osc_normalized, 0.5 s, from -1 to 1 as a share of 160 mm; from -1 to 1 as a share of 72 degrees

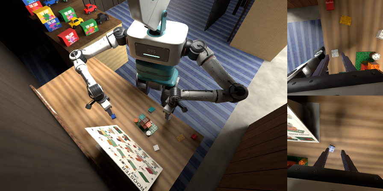R 448 -220 83, 0 0 -100, -46 -89 0, 51. L 323 191 57, 1 0 -100, 94 -34 1, 51. Base. Camera 749 195 938, -50 -22 -84, -34 94 -4

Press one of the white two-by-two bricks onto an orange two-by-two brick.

[0.000, 0.000, 0.000, 0.000, 0.000, 0.000, 0.20, -0.001, 0.000, -0.131, 0.000, 0.000, 0.000, 0.20, 0.000, 0.000, 0.000]
